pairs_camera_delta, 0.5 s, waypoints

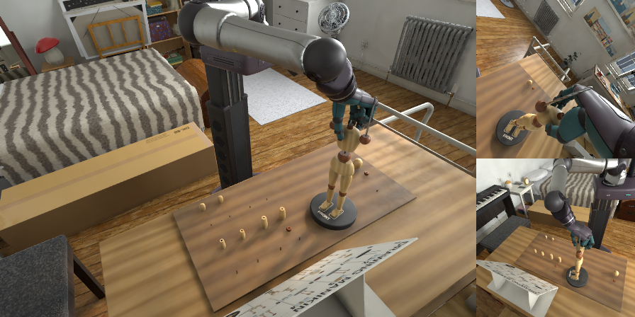R 269 -68 676, 15 81 57, 80 -44 41, 33, tips 15 22 124, 24 69 126, 6 70 125, -10 42 56, -22 41 51. Base. Camera 721, -8 -76 -64

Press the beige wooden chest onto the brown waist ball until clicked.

position x=+1 y=+7 z=+5 rotation rx=+0.2 ry=+0.1 rz=+0.3 grip=-15 thumb thumb_x=+3 thumb_y=+33 thumb_z=-11 index index_x=-2 index_y=-18 index_z=-5 middle middle_x=+0 middle_y=-16 middle_z=-6 ring ring_x=+0 ring_y=+0 ring_z=+0 little little_x=+0 little_y=+0 little_z=+0
